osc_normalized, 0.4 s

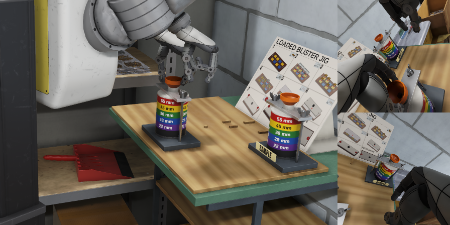R 458 -86 255, 0 0 -100, 68 -74 0, 16, tips 15 28 134, 16 73 136, 7 47 80, -11 44 71. L 517 61 205, 0 0 -100, -46 89 0, 46, tips 14 -20 134, 26 -82 135, 6 -83 135, -11 -75 131. Base. Camera -668 -1013 685, 69 63 -34, 69 -72 6

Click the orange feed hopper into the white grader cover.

[-0.002, -0.001, 0.001, 0.000, 0.000, 0.000, 0.70, 0.000, 0.000, 0.000, 0.000, 0.000, 0.000, 0.000, 0.000, 0.000, 0.000, 0.000, 0.000, -0.002, -0.001, 0.014, 0.000, 0.000, 0.000, 0.08, -0.032, 0.270, 0.094, 0.017, -0.169, 0.044, 0.001, -0.102, 0.025, 0.000, -0.006, 0.000, 0.000, 0.000, 0.000]
